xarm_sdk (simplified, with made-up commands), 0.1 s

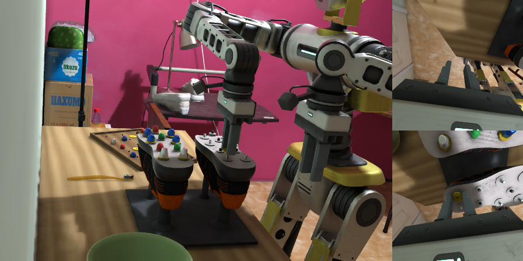R 363 100 1001, 0 0 -100, -12 -99 0, 24. L 330 359 1047, 0 0 -100, -14 -99 0, 30. Base. Camera 892 1043 1350, -41 -87 -28, -91 39 12
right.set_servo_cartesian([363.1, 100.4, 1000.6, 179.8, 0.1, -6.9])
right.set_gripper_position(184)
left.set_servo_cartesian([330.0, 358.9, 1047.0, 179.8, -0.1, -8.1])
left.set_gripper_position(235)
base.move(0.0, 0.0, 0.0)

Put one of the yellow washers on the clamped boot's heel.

right.set_servo_cartesian([362.1, 100.4, 995.6, 179.8, 0.1, -6.9])
right.set_gripper_position(138)
left.set_servo_cartesian([330.0, 358.8, 1047.0, 179.8, -0.1, -8.1])
base.move(-0.1, 0.0, 0.0)
